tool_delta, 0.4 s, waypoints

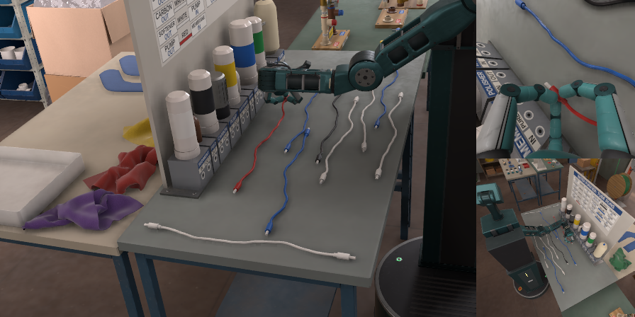R 59 809 1742, 15 82 55, -21 57 -79, 7, tips 0 -6 129, 13 8 136, -12 7 136. Base. Camera 850, -6 50 86, 99 12 0

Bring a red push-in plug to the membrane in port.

R500484477500500500493t500502500i486492487m515492487 B500500500
